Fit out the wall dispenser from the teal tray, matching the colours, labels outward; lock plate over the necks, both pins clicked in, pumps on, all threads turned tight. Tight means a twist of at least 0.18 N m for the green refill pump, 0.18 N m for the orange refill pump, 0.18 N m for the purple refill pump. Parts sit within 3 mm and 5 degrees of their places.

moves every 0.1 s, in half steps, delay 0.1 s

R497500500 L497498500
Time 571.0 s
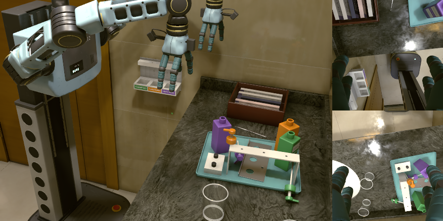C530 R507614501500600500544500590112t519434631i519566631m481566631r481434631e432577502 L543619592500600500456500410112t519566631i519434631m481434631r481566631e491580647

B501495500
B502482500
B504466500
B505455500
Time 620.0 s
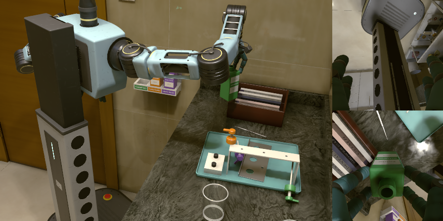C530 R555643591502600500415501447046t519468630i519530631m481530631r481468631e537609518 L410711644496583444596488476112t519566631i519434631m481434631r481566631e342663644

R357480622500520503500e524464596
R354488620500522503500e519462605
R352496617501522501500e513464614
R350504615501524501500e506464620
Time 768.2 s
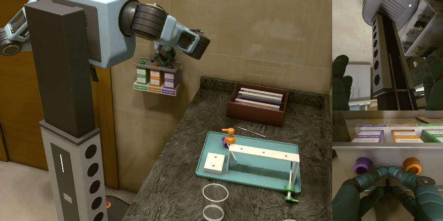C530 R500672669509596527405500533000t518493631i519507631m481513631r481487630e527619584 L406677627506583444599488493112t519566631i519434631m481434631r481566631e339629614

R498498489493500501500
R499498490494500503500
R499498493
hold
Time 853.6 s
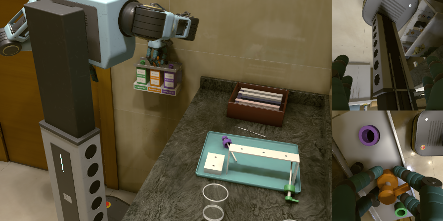C530 R490673667500600500433500425012t519487631i519514631m481515631r481485631e518607597 L406677627506583444599488493112t519566631i519434631m481434631r481566631e339629614

R500498497500536500500t500506496i500488494m500486494r500514494
R500498497500538500500i500489495
R502498496500538500500t500506498i500490495m500487494r500514494
R502496496500538500500t500506498i500489495m500486494r500515493
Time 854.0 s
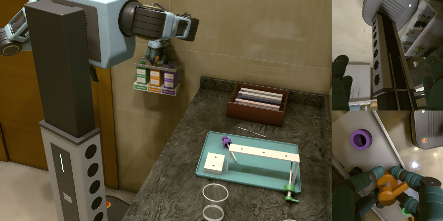C530 R490673667500600500420500440006t519489629i519510629m481512630r481487630e518607596 L406677627506583444599488493112t519566631i519434631m481434631r481566631e339629614

R502496496500538500500t500508497i500488494m500484492r500517492
R502496496500538500500i500487494
R503496497500538500500m500484493
R503496497499532499500i500489495
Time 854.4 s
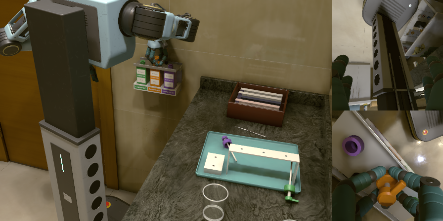C530 R490673667500600501411500454002t519490629i519509628m481512630r481489630e518608596 L406677627506583444599488493112t519566631i519434631m481434631r481566631e339629614

R503496497497526500500r500515493
R502496496499518501500
R502496496500516500500
R502496496500514500500
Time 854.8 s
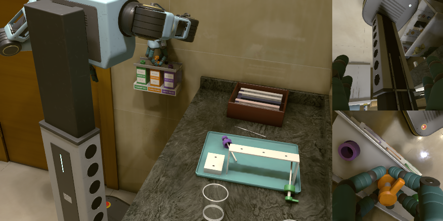C530 R490673668500600500406500465002t519490629i519509628m481511629r481490629e518608596 L406677627506583444599488493112t519566631i519434631m481434631r481566631e339629614

R502496496500514500500
R502496496500514500500
R502496496500514500500
R502496496500514500500
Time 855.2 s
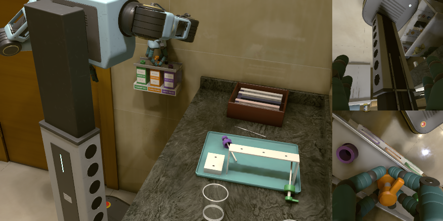C530 R490673668500600500404500471002t519491629i519508628m481511629r481491629e518608596 L406677627506583444599488493112t519566631i519434631m481434631r481566631e339629614

R502494496500514500500
R502494496500516500500
R502494496500516500500
R502494496500516500500
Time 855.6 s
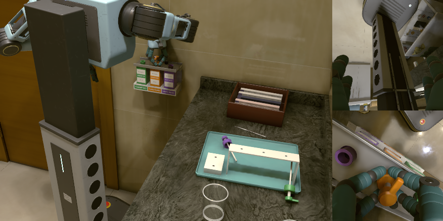C530 R490673667500600500402500478001t519491629i519508628m481511629r481491629e518608596 L406677627506583444599488493112t519566631i519434631m481434631r481566631e339629614

R502494496500514500500t499508497i500488495m500483493r500514493
R502498496500500500500
hold
hold
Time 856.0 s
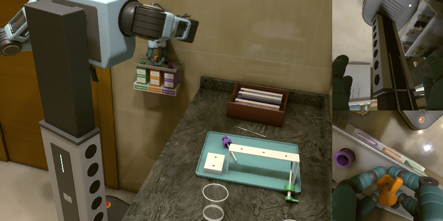C530 R490673667500600500402500479001t519491629i519508628m481511630r481491629e518608596 L406677627506583444599488493112t519566631i519434631m481434631r481566631e339629614

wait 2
Rr500515493
Rt500505498i500491496m500487494r500511495
R502496496500504500500t500496501i500502500m500498499r500500499
Rt499487502i500514502m500511501r500488501
R502494496500502500500t499485502i500517502m500514501r500485501
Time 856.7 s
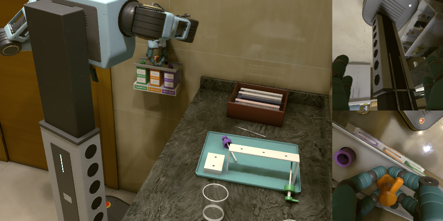C530 R490673667500600500402500479007t519487630i519510629m481513630r481488630e518608596 L406677627506583444599488493112t519566631i519434631m481434631r481566631e339629614

Rt499487502i500519503m500514501r500484502
R497494497t500494501i500514502r500490501
R496494496t500498500i500513501m500503500r500496500
R495490494i500513501r500500499
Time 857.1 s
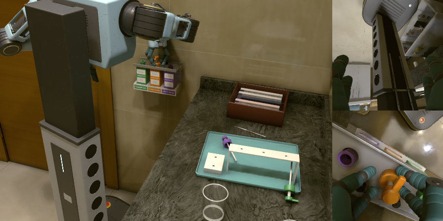C530 R490672668500600500402500479031t518475631i519521630m481526631r481474631e518608597 L406677627506583444599488493112t519566631i519434631m481434631r481566631e339629614

R496478493i500512501r500501500
R496462493i500512502
R500446492500496500500i500509501
R505438487500490503500i500497500
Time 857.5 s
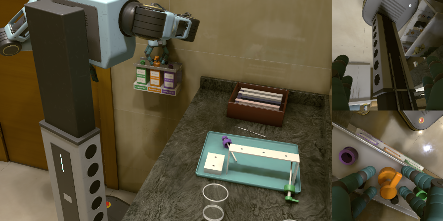C530 R490668667500600500402500479042t518475631i519532631m481526631r481475631e519606596 L406677627506583444599488493112t519566631i519434631m481434631r481566631e339629614

R521440461498466507500i500493500
R539448428498436513500
R565468390497408514500
R581490361500388514500
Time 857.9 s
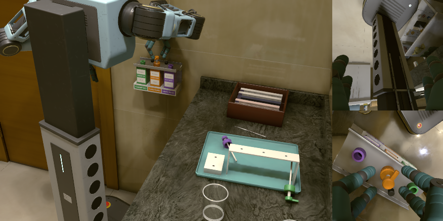C530 R494660659496600499411496455035t518475631i519526631m481526631r481475631e529604590 L406677627507583444599487493112t519566631i519434631m481434631r481566631e339629614

R592510346501378513500
R595524338504376510500
R593530333504378507500
R592532332507380504500
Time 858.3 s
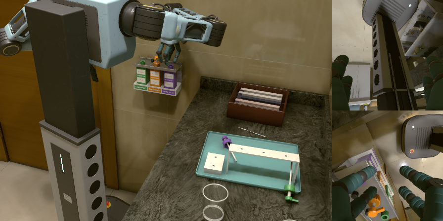C530 R509662636492600497456494411035t518475631i519526631m481526631r481475631e546604569 L406677627507583444599488493112t519566631i519434631m481434631r481566631e339629614

R589532332508382503500
R588530330507384502500
R586530329507384499500
R582530327507386496500
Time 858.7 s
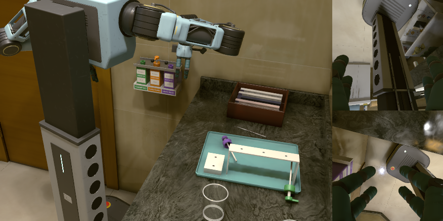C530 R521666614492600497508498400035t518475631i519526631m481526631r481475631e553601542 L406677626507583444599488493112t519566631i519434631m481434631r481566631e339629614

R579532327507388496500
R578532329507390493500
R575534329505392490500
R574532327502394487500
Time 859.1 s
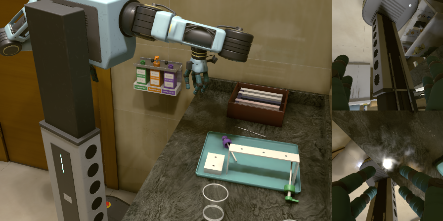C530 R535672585497600499568501427035t518475631i519526631m481526631r481475631e550594514 L406677626506583444599488493112t519566631i519434631m481434631r481566631e339629615

R571530327501394483500
R567526325498394480500
R561520328497394476500e402418389
R552516336495400474500
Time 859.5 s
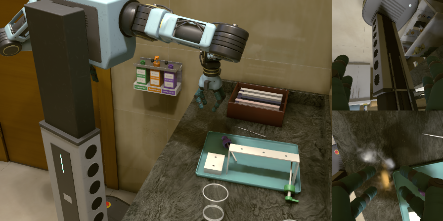C530 R547677559507600501596493474035t518475631i519526631m481526631r481475631e537582493 L406677626506583444599488493112t519566631i519434631m481434631r481566631e339629615

R541522371494420479500
R527532412493444484500
R516528452496468490500
R509520478497484494500
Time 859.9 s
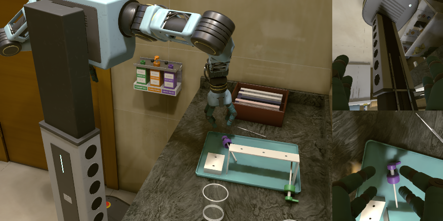C530 R552681542516599503598484510035t518475631i519526631m481526631r481475631e529575486 L406677626506583444599488493112t519566631i519434631m481434631r481566631e339629615

R503508492
hold
hold
hold
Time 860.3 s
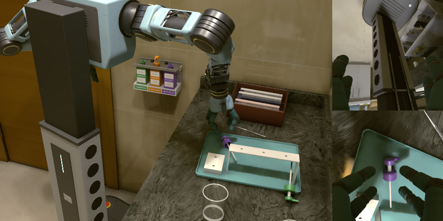C530 R553682541517598503598482513035t518475631i519526631m481526631r481475631e529574486 L406677626506583444599488493112t519566631i519434631m481434631r481566631e339629615

hold
hold
R500500503
R498500504
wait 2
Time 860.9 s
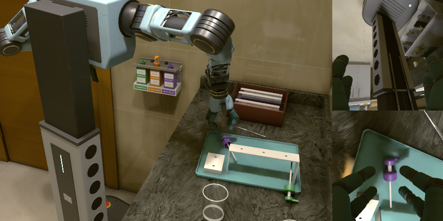C530 R553682541517598503598482513035t518475631i519526631m481526631r481475631e529575487 L406677626506583444599488493112t519566631i519434631m481434631r481566631e339629615

hold
R507520502500498500500t500495500i500505500m500504500r500495500
R514542503500496500500
R518558505i500504500m500504500r500496500
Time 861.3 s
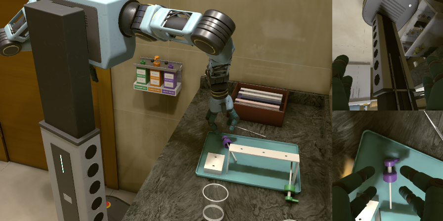C530 R554685542517598503598482514042t518471631i519529631m481528631r481471631e531576488 L406677626506583444599488493112t519566631i519434631m481434631r481566631e339629615

R515562505500496500500
R511558503
R510552502
R506534500
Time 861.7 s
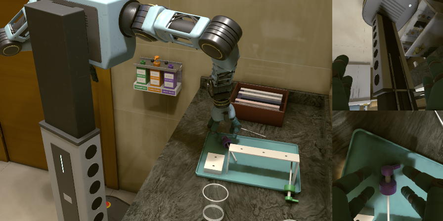C530 R556693542517598503597483515044t518470631i519530631m481530631r481470631e536581492 L406677626506583444599488493112t519566631i519434631m481434631r481566631e339629615

R503520500
hold
hold
hold
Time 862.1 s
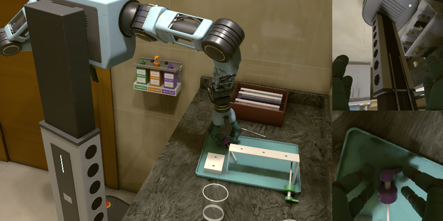C530 R557696542517598503597483515044t518470631i519530631m481530631r481470631e537583493 L406677626506583444599488493112t519566631i519434631m481434631r481566631e339629615

hold
Rt500512500i500488500m500488500r500512500
hold
R497498500t500509500i500492500m500492500r500508500
Rt500502499i500494498m500495498r500506498
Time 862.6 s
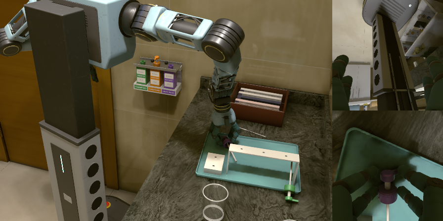C530 R557696542517598503597483515023t518481631i519520631m481523632r481477632e537583493 L406677626506583444599488493112t519566631i519434631m481434631r481566631e339629615

Rt500504498i500490496m500488496r500512496
Rt500508496i500484493m500481492r500519492
Rt500508497i500486494m500481493r500519493
hold
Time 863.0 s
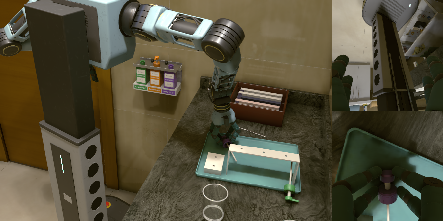C530 R557696542517598503597483515012t518485629i519513628m481521630r481478631e537583493 L406677626506583444599488493112t519566631i519434631m481434631r481566631e339629615

Ri500491496r500520492
Rm500482493
hold
Rr500519493
hold
hold
Ri500492497
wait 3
R499476501t500503499
R494452511503500503500
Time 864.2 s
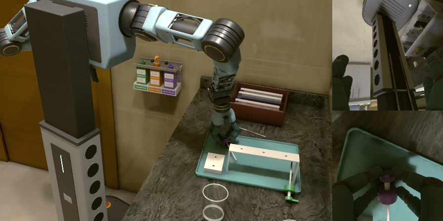C530 R557695542517598503597483515011t519485629i519513628m481521630r481478631e537582493 L406677626506583444599488493112t519566631i519434631m481434631r481566631e339629615

R484432545515498508500
R472426581528498512500
R461424616539496518500e486492488
R454424636547496521500e492502491
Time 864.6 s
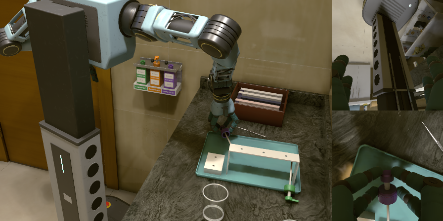C530 R553685552512598514598486514011t519485629i519513628m481521630r481478631e534579490 L406677626506583444599488493112t519566631i519434631m481434631r481566631e339629615

R450422645552494523500
R445420650553494524500
R443418649556492525500
R443414649556492525500
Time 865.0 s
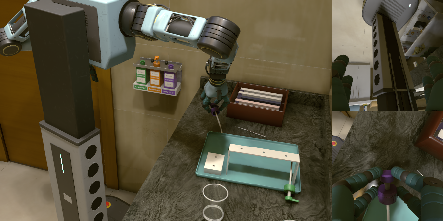C530 R544671578498590543599496515011t519485629i519513628m481521630r481478631e534580491 L406677626506583444599488493112t519566631i519434631m481434631r481566631e339629615

R441412645556492525500
R440410644556492525500
R439408642557492526500
R437408641559492525500m500481493
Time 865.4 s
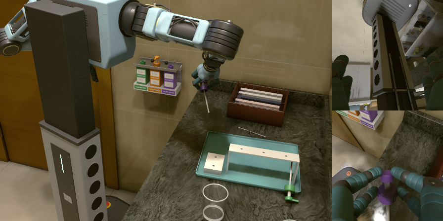C530 R535657601484573566598504519011t519485629i519513628m481521630r481478631e539583495 L406677626506583444599488493112t519566631i519434631m481434631r481566631e339629615

R436408642560492523500r500520492
R434414644562492522500
R433424648564494519500
R430434653565496516500
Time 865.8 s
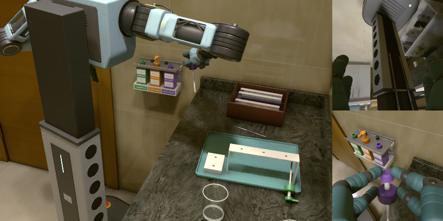C530 R526645620475551583597507525011t519485629i519513628m481521630r481478631e545589504 L406677626506583444599488493112t519566631i519434631m481434631r481566631e339629615

R427444656566500512500
R422452657565506508500e543564651
R423460652561512503500e528564668
R427472642554518502500
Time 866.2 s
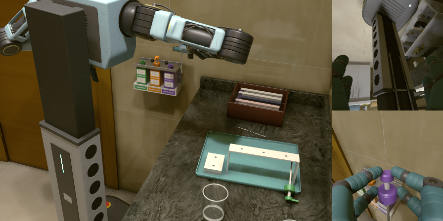C530 R515637645474518595596505526011t519485629i519513628m481521630r481478631e552599525 L406677626506583444599488493112t519566631i519434631m481434631r481566631e339629615

R441498610541516500500
R457522571527512500500
R473528536
hold
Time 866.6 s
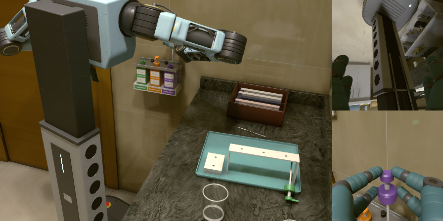C530 R507637660480501598598500520011t519485629i519512628m481521630r481478631e551608542 L406677627506583444599488493112t519566631i519434631m481434631r481566631e339629614

hold
hold
hold
hold
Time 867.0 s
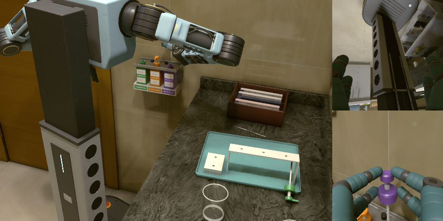C530 R507638660481500598598500519011t519485629i519512628m481521630r481478631e551609544 L406677627506583444599488493112t519566631i519434631m481434631r481566631e339629615

hold
hold
R500498497i500493498
R502498496
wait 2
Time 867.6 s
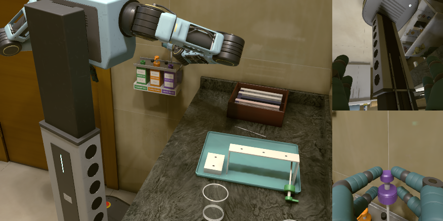C530 R507638660481500598598500519011t519485629i519512629m481521630r481478631e551609543 L406677627506583444599488493112t519566631i519434631m481434631r481566631e339629615

hold
hold
R497510500501500501500
R497522503503500503500
R496536501
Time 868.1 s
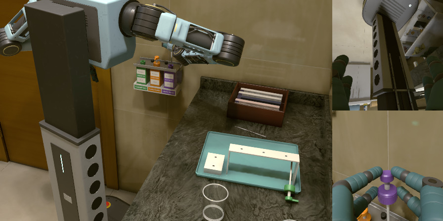C530 R507639660481500598598501519011t519485629i519512629m481521630r481478631e551610544 L406677626506583444599488493112t519566631i519434631m481434631r481566631e339629615

R497546500
R499560499
R499572499
R500582497e482532522
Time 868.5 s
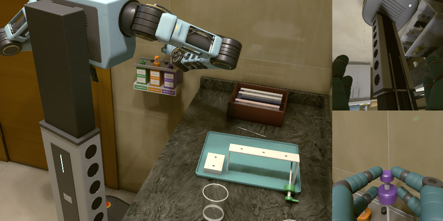C530 R507648660481499598598501519011t519485629i519512629m481521630r481478631e549614546 L406677627506583444599488493112t519566631i519434631m481434631r481566631e339629615

R499586496e481532526
R499582496e481530526
R499574496e481528523
R497550497r501520492
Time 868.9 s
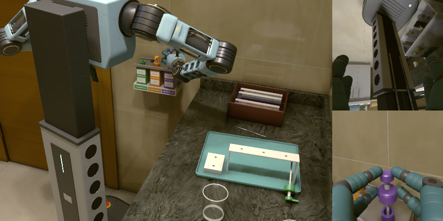C530 R507661660481499598598501519011t519485629i519512629m481521630r481478631e546618549 L406677627506583444599488493112t519566631i519434631m481434631r481566631e339629615

R499528499m501481493r501520492
Ri501493497m501481493r501520492
Ri501493497m501481493r501520492
Ri501493497m501481493r501520492
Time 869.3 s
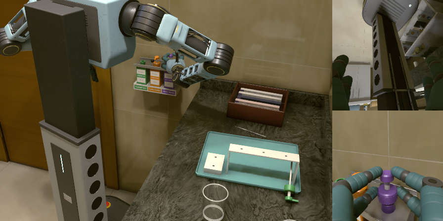C530 R507664660481499598598501519011t519485629i519512629m481521630r481478631e545620551 L406677627506583444599488493112t519566631i519434631m481434631r481566631e339629614

Ri501493497m501481493r501520492
Ri501493497m501481493r501520492
R500502497i501493497r501520492
R501506499i501493497r501520492
R500510497i501493497r501520492
R499510499t500502499i501493497r501520492
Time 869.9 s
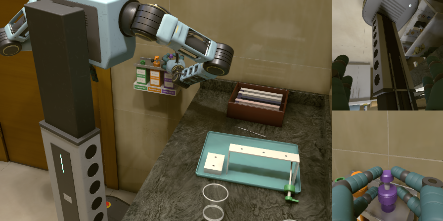C530 R507665660481499598598501519011t519485629i519512629m481521630r481478631e545620551 L406677627506583444599488493112t519566631i519434631m481434631r481566631e339629615

R499510499i501493497r501520492
R499510499i501493497r501520492
R500512497i501493497r501520492
R500496500i501493497r501520492
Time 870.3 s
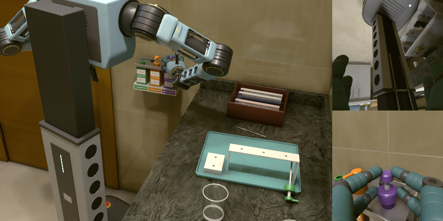C530 R507667660481499598598501519011t519485628i519512628m481521630r481478631e544621551 L406677626506583444599488493112t519566631i519434631m481434631r481566631e339629615

R500492500i501493497m501481493r501520492
Ri501493497m501481493r501520492
Ri501493498m501481493
R499494499i501494498m501481493r501520492
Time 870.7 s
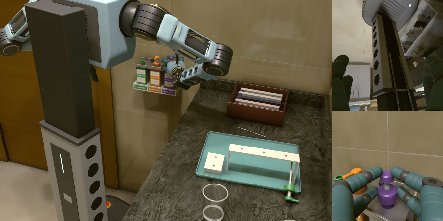C530 R507666660481499598598501519010t519485628i519511628m481521630r481478631e544621551 L406677627506583444599488493112t519566631i519434631m481434631r481566631e339629615

Ri501495498m501481492r501521492
Rt500498501i501501500m501487495r501515495
Ri501501500m501487495r501515495
R500502497i501500500m501487495r501516494
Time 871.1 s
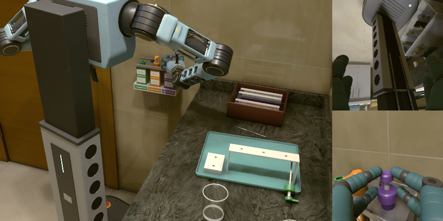C530 R507666660481499598598501519013t519484629i519513629m481521630r481478631e544621551 L406677627506583444599488493112t519566631i519434631m481434631r481566631e339629614

R500502497t500501500i500496499m500488497r500514496
R500504497t500502499i500496498
Ri500495498m500487496
R499504499t500502499r500515495
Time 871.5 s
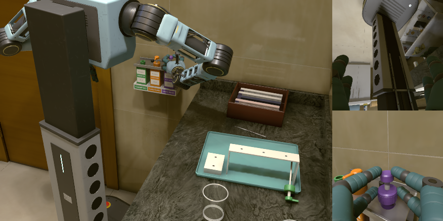C530 R507667660481499598598501519011t519485629i519512628m481521630r481478631e544621551 L406677627506583444599488493112t519566631i519434631m481434631r481566631e339629615

hold
R499504499t500501500i500497499m500488496r500514496
hold
Ri500496498m500487496r500515495
R499498499t500502499i500494498m500485495r500517494
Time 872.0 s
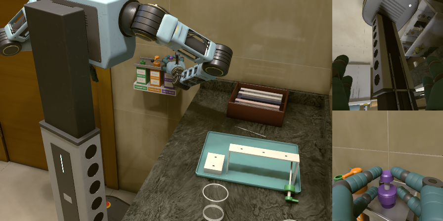C530 R507667660481499598598501519011t519485628i519512628m481521630r481478631e544621552 L406677626506583444599488493112t519566631i519434631m481434631r481566631e339629615

R499498499500500500500t500503499i500493497m500484494r500518494
hold
hold
hold
hold
